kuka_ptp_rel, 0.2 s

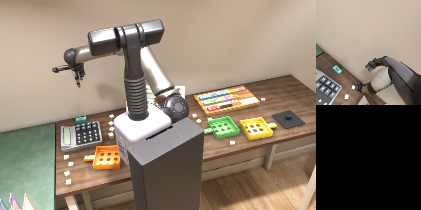R joints 135 4 48 77 -73 -68 86, 584 12 293, 0 0 -100, 90 -44 0, 49, tips 13 8 105, 20 70 105, 5 70 106, -8 34 55. Torso joints 825. Base. Camera -617 368 995, 67 -45 -59, -58 -81 -5

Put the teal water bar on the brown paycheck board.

PTP_REL {A1 0.24, A2 0.26, A3 -0.02, A4 0.45, A5 -0.05, A6 0.09, A7 0.15}
GRIP(49.4)
SET_base({forward 11.9, left 25.5, turn_left 0.70})
